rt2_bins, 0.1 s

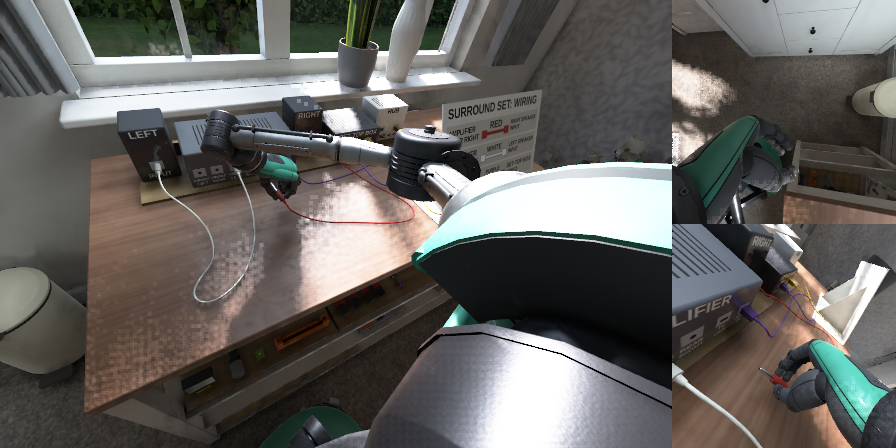R 537 -354 50, 2 -5 -100, -17 -98 5, 10, tips 15 36 124, 24 60 125, 7 61 125, -10 42 59, -21 41 53. L 467 314 210, 32 -58 -75, 27 -70 66, 22, tips 15 -28 125, 24 -65 126, 6 -65 126, -10 -40 66, -21 -39 59. Base. Head -46 40. Camera 135 -61 487, 41 -55 -73, -71 -70 13

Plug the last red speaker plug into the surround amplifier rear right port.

0 128 128 122 128 128 128 255 128 128 128 128 128 128 128 128 128 128 128 128 128 128 128 128 128 128 128 128 128 195 128 128 128 128 128 128 128 128 128 128 128 128 128 128 128 128 128 128 128 128
